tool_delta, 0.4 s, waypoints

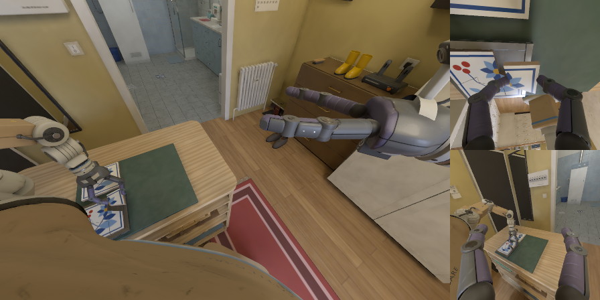R 89 115 188, -88 8 47, 48 20 85, 126, tips 0 -74 146, 0 74 147. L -421 577 251, 27 94 -21, 81 -11 58, 46, tips 0 28 146, 0 -35 146. Base. Camera 649, 2 75 66, 100 -2 0

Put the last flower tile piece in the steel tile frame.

R500500500500500500500 L502491511500498511485t500487496i500520495
